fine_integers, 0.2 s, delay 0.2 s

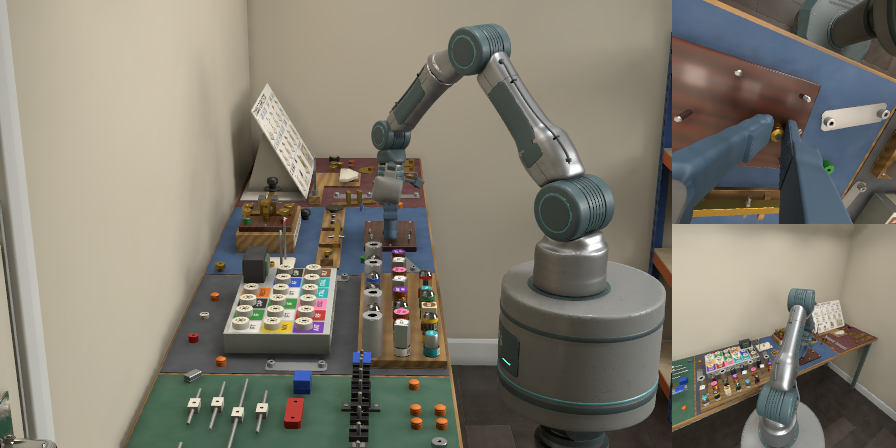R 343 -432 796, 3 21 -98, 15 96 22, 14. Base. Camera 744 1912 1626, -11 -94 -32, -99 12 -1
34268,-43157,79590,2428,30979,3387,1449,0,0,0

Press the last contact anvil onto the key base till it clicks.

34330,-43125,78795,2414,30960,3387,0,-1,6,3
